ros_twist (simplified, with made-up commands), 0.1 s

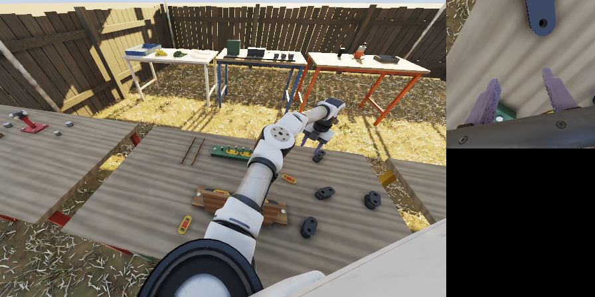R 619 -597 96, 0 -1 -100, -93 -37 0, 57. Base. Camera 248 -26 618, 67 -22 -71, -31 -95 0

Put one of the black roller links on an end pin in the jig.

twist: {linear: {x: 0.000, y: 0.000, z: 0.000}, angular: {x: 0.00, y: 0.00, z: 0.00}}
gripper: {position: 0.057}
cmd_vel: {linear: {x: -0.022, y: -0.168}, angular: {z: 0.00}}
